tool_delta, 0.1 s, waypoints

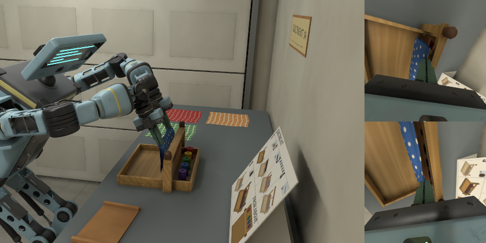R -72 501 1235, 43 90 -5, 90 -43 -11, 2. L -46 500 1409, 44 90 -4, 89 -44 -11, 2. Base. Camera 662, 1 32 95, 100 -3 0

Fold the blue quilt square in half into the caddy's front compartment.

R493498514498500500499 L494497514498500500499 B500500500
